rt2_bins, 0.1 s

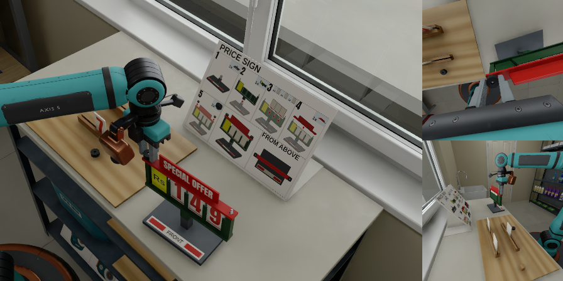R 467 -268 1076, 0 0 -100, 0 -100 0, 26. Camera -49 -855 1954, 54 42 -73, 66 -75 6

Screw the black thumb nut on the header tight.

0 128 127 128 128 128 128 172
